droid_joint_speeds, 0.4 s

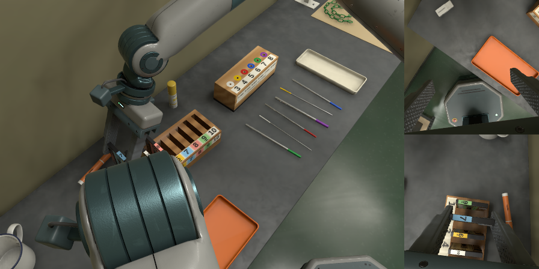R joints -57 134 39 88 123 -43 -18, 731 -351 150, 32 26 -91, 64 -77 1, 63. L joints 103 4 -80 75 -80 103 -106, 616 -69 282, 0 0 -100, 0 -100 0, 128. Torso joints 645. Camera 584 18 754, -5 -57 -82, -100 7 1

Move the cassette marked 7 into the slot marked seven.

[0.41, -0.39, -0.14, 0.30, -0.09, -0.24, -0.07, 0.59, 0.00, 0.00, 0.00, 0.00, 0.00, 0.00, 0.00, 0.00, 0.001]
